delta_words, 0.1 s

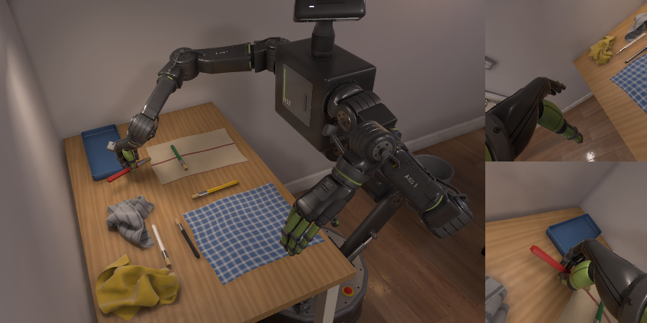R -417 826 1076, 0 100 0, -76 0 65, 12, tips 16 32 124, 22 58 125, 4 58 125, -13 57 121, -28 55 109. L 116 607 559, 0 100 0, 91 0 42, 96, tips 15 12 123, 21 -106 124, 4 -106 125, -13 -107 122, -28 -104 102. Base. Camera 1672, -2 60 80, 100 4 0

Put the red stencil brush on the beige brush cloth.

R right 22 up 6 away 17 ccw 8 close 12t501517494i499490496m500495498r500499500l500501500 L right 0 tipaway 0 B500500500
